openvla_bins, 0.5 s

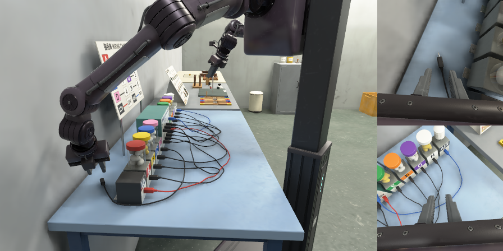R 118 -279 1411, -41 70 59, 63 -25 74, 20. L -292 139 809, -5 62 78, 98 -14 16, 32. Base. Camera 462, 0 -95 -31

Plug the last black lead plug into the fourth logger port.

128 128 128 128 128 128 46 128 134 136 128 128 128 74 128 128 128
